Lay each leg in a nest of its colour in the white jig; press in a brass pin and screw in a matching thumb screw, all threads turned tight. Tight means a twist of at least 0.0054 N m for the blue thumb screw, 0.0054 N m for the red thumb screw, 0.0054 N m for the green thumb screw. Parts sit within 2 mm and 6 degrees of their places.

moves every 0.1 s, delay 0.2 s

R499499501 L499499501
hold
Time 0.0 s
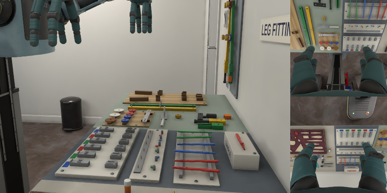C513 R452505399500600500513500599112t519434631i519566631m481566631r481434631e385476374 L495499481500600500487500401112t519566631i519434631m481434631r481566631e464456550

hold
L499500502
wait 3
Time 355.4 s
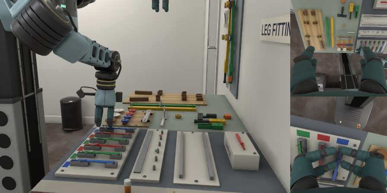C513 R464578462492600498470500595008t519488609i519512609m481512609r481488609e447497394 L513479520500600500488500401112t519566631i519434631m481434631r481566631e483438588

R504501494500450500500
R502500497500473500500
hold
hold
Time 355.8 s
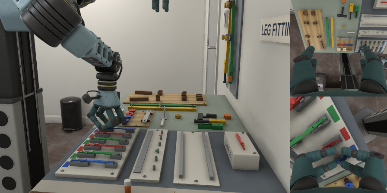C513 R466578459495600493419500559008t519488609i519512609m481512609r481488609e451493395 L513479520500600500488500401112t519566631i519434631m481434631r481566631e483438588

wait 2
Rt500505500i500495500m500495500r500505500
hold
Rt500505499i500495500r500505500
R499500501500504500500t500505499i500495500m500495500r500505500
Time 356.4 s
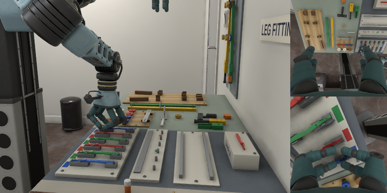C513 R466578459495600493418500557004t519490610i519510609m481510609r481490609e451493395 L513479520500600500488500401112t519566631i519434631m481434631r481566631e483438589

R496500503500524500500t500501499i500498499m500498499r500502499
R494500506500548500500i500499498m500498498r500502498e492509500
R493501509500565500500t500500499e489512500
R494500511500572500500
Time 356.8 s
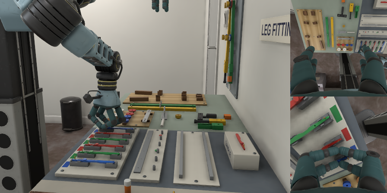C513 R465578459494600494427500568000t519494609i519507609m481508610r481492610e450495395 L512479520500600500488500401112t519566631i519434631m481434631r481566631e483438589

R497500512500574500500
R499500512500575500500
R502500512500575500500
R504500511500575500500
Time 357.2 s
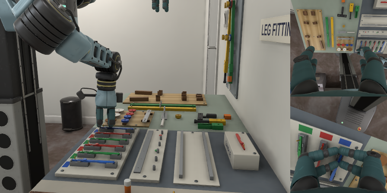C513 R464578464491600501512500599000t519493609i519507608m481508609r481492609e445500395 L513479520500600500488500401112t519566631i519434631m481434631r481566631e483438588

R507500510500575500500
R507500508500571500500e485513503
R506500505501551499500t500499500i500501500m500499499r500500499e490508502
Rt500497501i500503501m500502500r500498500
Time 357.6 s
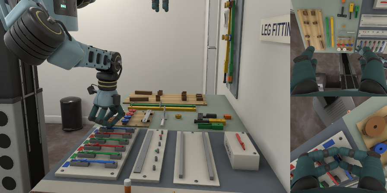C513 R466578467494600506578501563000t519493609i519507608m481508609r481492609e439505396 L513479520500600500488500401112t519566631i519434631m481434631r481566631e483438588

Rt500495500i500504500m500504500r500496500
R499500500500502500500t500496500i500504500
Ri500503500
R498499500500496500500
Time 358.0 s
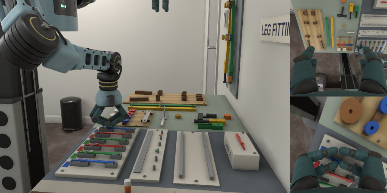C513 R467579468497600509594500533004t519490609i519510609m481510609r481490609e438506396 L513479520500600500488500401112t519566631i519434631m481434631r481566631e483438588

R495498498500475500500
R492497496500452500500
R491497493500435500500
R492498491500428500500
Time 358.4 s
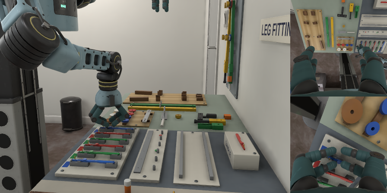C513 R466578467495600508584500554008t519488609i519512609m481512609r481488609e439505395 L513479520500600500488500401112t519566631i519434631m481434631r481566631e483438588

R494499489500426500500
R496499488499425500500e519483499
R499500488499425500500
R501500488499425500500
